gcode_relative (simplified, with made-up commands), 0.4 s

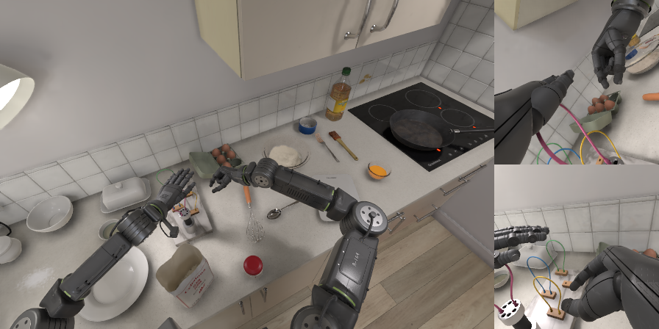R 560 -186 187, 4 77 -64, 100 -5 0, 6, tips 12 26 105, 13 52 106, 5 37 62, -8 33 56, -18 33 50. L 564 -88 190, 33 -34 -88, -62 63 -47, 25, tips 46 -87 62, 23 -121 81, 3 -129 86, -15 -122 82, -33 -101 74. Base. Camera 78 -89 836, 60 -28 -75, -46 -89 -4

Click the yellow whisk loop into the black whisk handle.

T1 G91 G1 X0.0 Y0.0 Z0.0 A0.0 B0.0 C0.0 S6.0
T2 G91 G1 X-1.0 Y-3.6 Z-10.8 A0.0 B0.0 C0.0 S25.0
T2 M100 (thumb) 1.1 -0.1 0.0
